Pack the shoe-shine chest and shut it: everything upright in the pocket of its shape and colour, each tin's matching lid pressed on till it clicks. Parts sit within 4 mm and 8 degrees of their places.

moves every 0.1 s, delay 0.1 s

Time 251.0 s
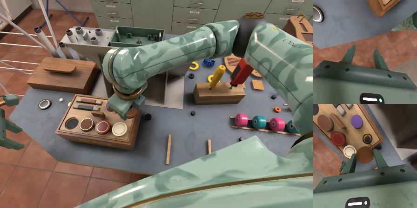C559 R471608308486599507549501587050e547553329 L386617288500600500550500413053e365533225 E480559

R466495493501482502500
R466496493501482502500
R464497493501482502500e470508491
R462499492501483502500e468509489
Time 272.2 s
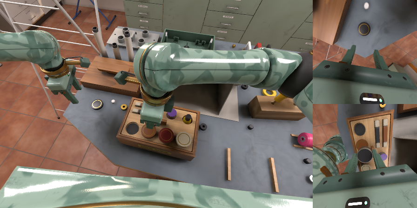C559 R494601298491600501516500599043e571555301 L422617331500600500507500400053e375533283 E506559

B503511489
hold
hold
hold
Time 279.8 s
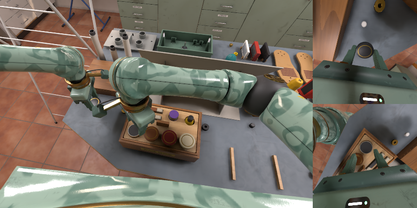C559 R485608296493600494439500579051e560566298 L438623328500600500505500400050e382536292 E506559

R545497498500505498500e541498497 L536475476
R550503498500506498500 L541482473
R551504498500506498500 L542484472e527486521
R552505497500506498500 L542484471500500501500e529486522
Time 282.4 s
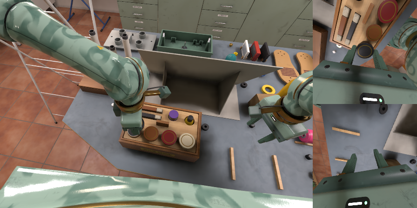C559 R577614293500600500474500597051e632552246 L483610298500600500505500400050e417527312 E506559

L493516497
L495514498
L498511499
R500500499
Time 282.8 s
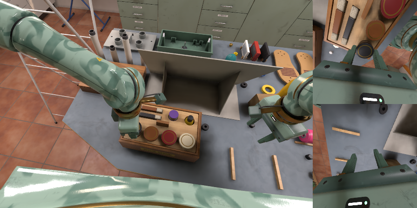C559 R577614293500600500474500597051e632552246 L480616297500600500505500400050e416531312 E506559

L500501499
hold
hold
L500500500
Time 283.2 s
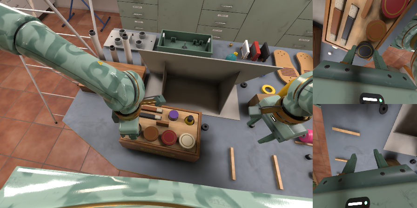C559 R577614293500600500474500597051e632552246 L480617297500600500505500400050e416532312 E506559

L500501500
L500502500
L500503500500500499500
L500504500
L500505500
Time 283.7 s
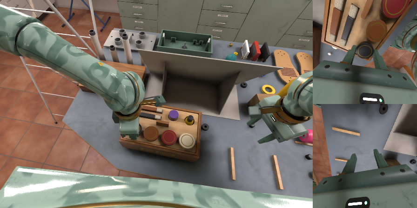C559 R577614293500600500474500597051e632552246 L480618297500600500505500400050e415533312 E506559

L500506500
L500505499
L499506499
L499508499
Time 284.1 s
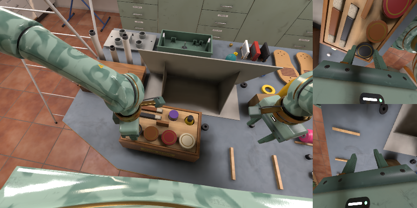C559 R577614293500600500474500597051e632552246 L481620297501600501505500400050e416534313 E506559

L500509500
L500510500
L499511500
hold
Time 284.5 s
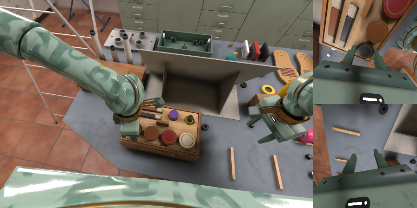C559 R577614293500600500474500597051e632552247 L481620298501600501505501400050e416535313 E506559

hold
hold
L499504500
L500501500499499500510
L500500500
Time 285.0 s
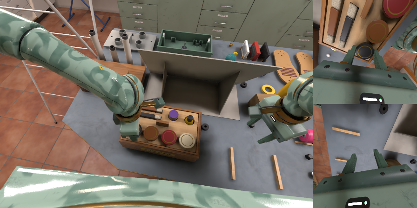C559 R577614293500600500474500597051e632552246 L480621297501600500505500400058e416534312 E506559

L500500499500500500500
hold
L499498499
L499493500
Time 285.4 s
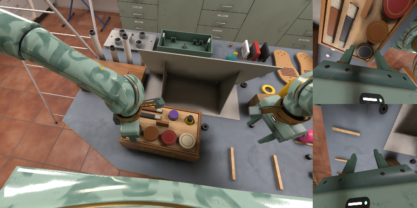C559 R577614293500600500474500597051e632552246 L480620297501600500505500400060e416534312 E506559

L500486501
L499479502
L497475506
L491483517500502500500
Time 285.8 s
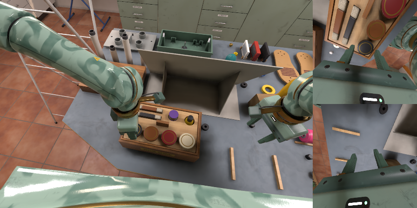C559 R577614293500600500474500597051e632552246 L480612299501600500505500400060e413528312 E506559

L486493530500503500500
L482499540500504500500
L479501546499504500503
L478502548500504500500
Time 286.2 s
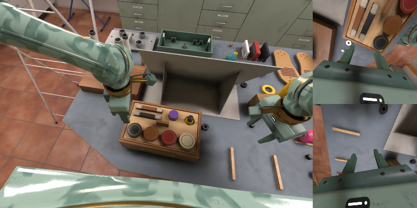C559 R577614293500600500474500597051e632552246 L472611315501600499500499400061e404528308 E506559

L478502548500505500500
L477502549500505500500
L477502549501504500500
L478501549501505500500
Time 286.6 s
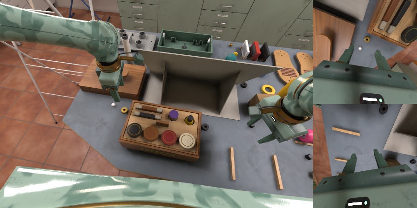C559 R577614293500600500474500597051e632552246 L462611336501600499493499400063e400531306 E506559

L478501549501505500500
L478501549501504501500
L478501548501504501500
L482503542501504500500
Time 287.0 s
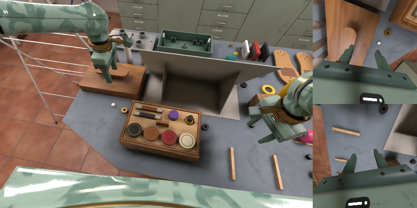C559 R577614293500600500474500597051e632552246 L451612357500600499487499401063e403535307 E506559

L485506534501504500500
L491510521
L497513509
L500510502
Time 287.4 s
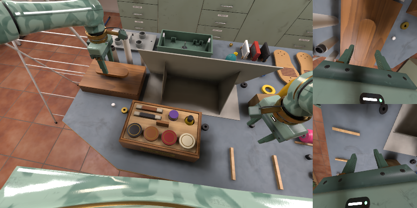C559 R577614293500600500474500597051e632552246 L447616367500600499483499401063e408540309 E506559

hold
hold
L500500500
hold
hold
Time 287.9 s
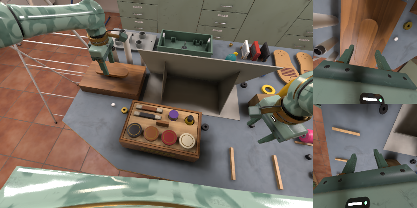C559 R577614293500600500474500597051e632552246 L447617367500600499483499401063e408540309 E506559

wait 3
L500500499
hold
L500499499
hold
hold
L502504501500501500500
L503509503500502500500
